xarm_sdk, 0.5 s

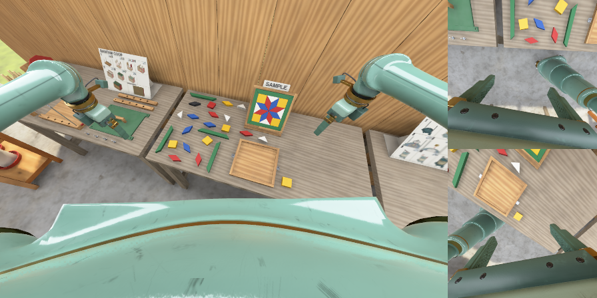R 411 -398 453, 0 1 -100, 50 -87 -1, 110. L 412 398 448, 0 0 -100, -49 -87 0, 110. Base. Camera 76 -1 893, 48 -1 -88, -2 -100 0
right.set_servo_cartesian([410.5, -398.2, 453.0, -179.3, -0.3, 30.0])
right.set_gripper_position(850)
left.set_servo_cartesian([412.2, 398.0, 447.8, -179.9, 0.3, -29.1])
left.set_gripper_position(850)
base.move(0.0, 0.0, 0.0)

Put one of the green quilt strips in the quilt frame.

right.set_servo_cartesian([410.6, -398.3, 420.4, -179.3, -0.3, 30.0])
left.set_servo_cartesian([411.9, 397.9, 415.2, -179.9, 0.3, -29.1])
